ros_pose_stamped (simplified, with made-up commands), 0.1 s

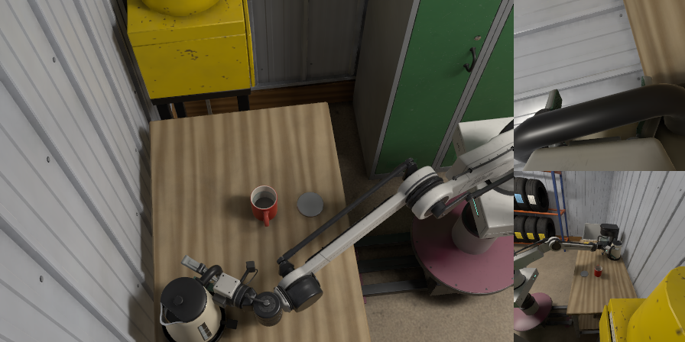R 1051 278 125, 83 -55 -8, -4 10 -99, 121. Base. Camera 843 861 1793, -1 -46 -89, -99 10 -5
pose: {position: {x: 1.0506, y: 0.2785, z: 0.1247}, orientation: {x: -0.327, y: 0.659, z: -0.588, w: 0.336}}
gripper: {position: 0.1214}
base: {forward: 0.0000, left: 0.0000, turn_left: 0.000}

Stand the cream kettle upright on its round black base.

pose: {position: {x: 1.0503, y: 0.2785, z: 0.1233}, orientation: {x: -0.326, y: 0.665, z: -0.581, w: 0.337}}
gripper: {position: 0.1255}
